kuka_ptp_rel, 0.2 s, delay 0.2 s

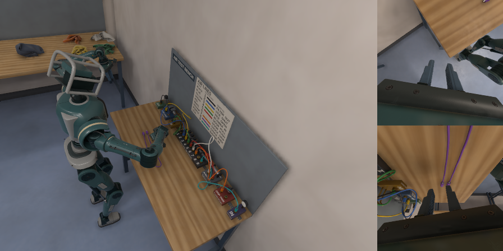R joints 99 56 -116 111 113 -43 120, 433 -144 130, 6 56 -82, -98 -11 -15, 27. L joints 106 102 -82 120 -73 97 155, 312 415 284, 19 -22 -96, -73 -68 1, 27. Torso joints 463. Base. Camera -49 -1116 1344, 44 56 -70, 85 -50 13

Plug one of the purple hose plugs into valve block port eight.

R: PTP_REL {A1 -2.29, A2 -4.49, A3 -2.11, A4 -0.57, A5 -2.94, A6 8.13, A7 9.86}
L: PTP_REL {A1 0.12, A2 -0.14, A3 0.20, A4 -0.11, A5 0.13, A6 0.28, A7 0.12}
SET_torso({t1 -1.6})
